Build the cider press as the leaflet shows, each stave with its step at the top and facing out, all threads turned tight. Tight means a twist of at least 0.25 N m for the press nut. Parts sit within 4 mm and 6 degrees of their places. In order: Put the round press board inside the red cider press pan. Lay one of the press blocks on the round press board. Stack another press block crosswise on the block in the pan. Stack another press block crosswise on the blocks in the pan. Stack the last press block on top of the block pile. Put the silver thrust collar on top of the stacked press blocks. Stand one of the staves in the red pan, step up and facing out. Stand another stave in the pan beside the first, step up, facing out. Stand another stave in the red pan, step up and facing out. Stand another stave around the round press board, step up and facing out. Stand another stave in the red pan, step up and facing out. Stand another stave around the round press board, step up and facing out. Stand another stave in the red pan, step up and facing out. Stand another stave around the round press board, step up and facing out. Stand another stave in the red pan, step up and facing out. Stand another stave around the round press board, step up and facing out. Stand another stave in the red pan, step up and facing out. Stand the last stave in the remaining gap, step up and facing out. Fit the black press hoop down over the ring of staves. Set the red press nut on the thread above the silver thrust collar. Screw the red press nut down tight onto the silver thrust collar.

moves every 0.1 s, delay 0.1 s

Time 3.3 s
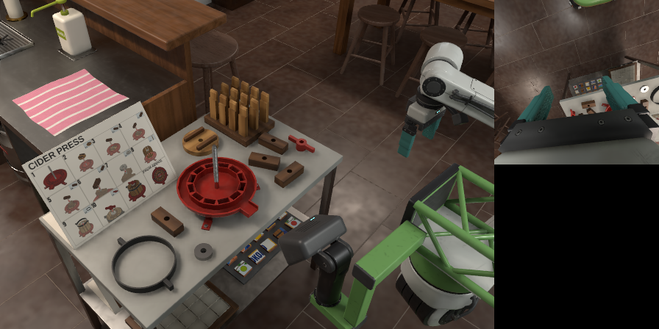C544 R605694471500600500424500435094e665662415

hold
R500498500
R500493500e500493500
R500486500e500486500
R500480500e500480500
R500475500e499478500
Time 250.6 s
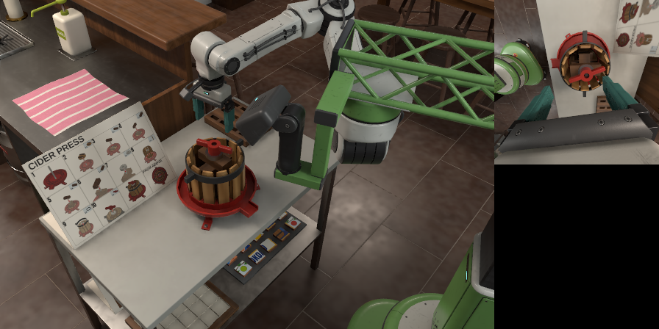C544 R476708510500600499417501556094e556640540

done
